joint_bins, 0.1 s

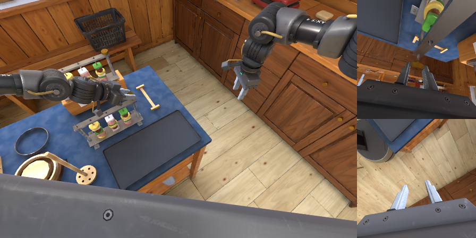R joints 91 16 -106 69 -76 7 -143, 613 -183 221, 0 0 -100, 96 29 0, 45. L joints 79 58 -114 107 -11 -16 -95, 573 280 185, 56 -44 -70, 62 79 0, 31. Torso joints 874. Base. Head 7 58. Camera 119 9 756, 53 6 -85, 12 -99 0

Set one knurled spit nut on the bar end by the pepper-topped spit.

128 128 128 128 128 128 128 104 127 128 128 127 129 129 127 38 128 128 128 128 128 128
